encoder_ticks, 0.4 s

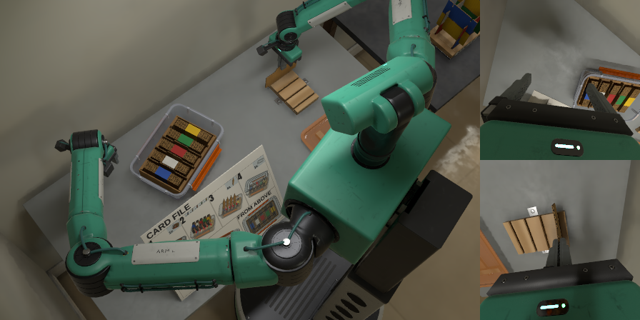R joints 81 62 -122 99 77 -52 -34, 495 -410 94, -1 1 -100, 97 -23 -1, 2. L joints 82 42 -103 84 -94 71 -128, 647 274 201, -1 0 -100, 14 -99 0, 110. Torso joints 800. Base. Camera -10 584 1749, 22 -35 -91, -80 -60 3
2968,2752,663,3178,2929,1461,1662,2,2981,2524,875,3006,976,2857,591,110,800,0,0,2048

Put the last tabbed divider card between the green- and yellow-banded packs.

3019,2708,693,3242,2937,1382,1893,0,2981,2524,876,3005,976,2857,590,110,800,0,0,2048
